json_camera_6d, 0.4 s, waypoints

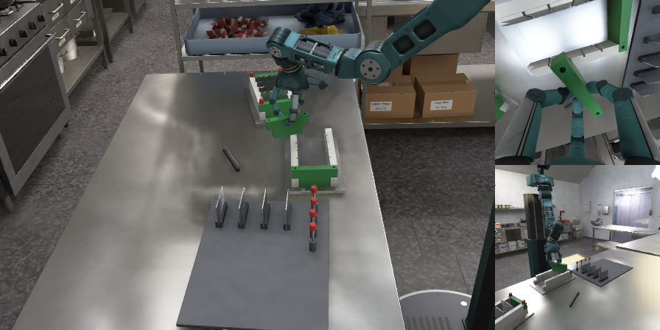R 115 -140 1626, -11 89 44, -72 23 -65, 16, tips 0 -12 149, 22 12 153, -10 6 149. Base. Camera 953, -6 -83 -55
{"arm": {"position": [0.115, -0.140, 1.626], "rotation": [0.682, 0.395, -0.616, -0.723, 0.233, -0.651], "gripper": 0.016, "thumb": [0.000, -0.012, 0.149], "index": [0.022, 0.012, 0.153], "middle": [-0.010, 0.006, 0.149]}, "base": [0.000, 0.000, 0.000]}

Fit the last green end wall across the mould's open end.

{"arm": {"position": [0.199, -0.176, 1.728], "rotation": [0.441, 0.489, -0.752, -0.885, 0.100, -0.454], "gripper": 0.002, "thumb": [0.000, -0.005, 0.144], "index": [-0.003, -0.002, 0.139], "middle": [0.003, -0.002, 0.141]}, "base": [0.000, 0.000, 0.000]}
